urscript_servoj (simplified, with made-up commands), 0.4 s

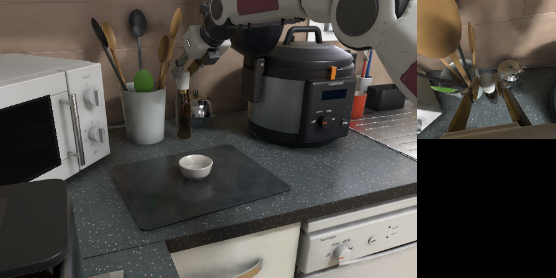R joints 24 49 49 0 30 0, 820 -359 209, 72 -32 -62, -41 -91 0, 37. Camera 225 412 405, 51 -77 -38, -83 -56 1
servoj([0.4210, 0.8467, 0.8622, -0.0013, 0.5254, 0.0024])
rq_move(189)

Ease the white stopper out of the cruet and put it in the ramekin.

servoj([0.4315, 0.8528, 0.7417, 0.0129, 0.6396, -0.0156])
rq_move(255)
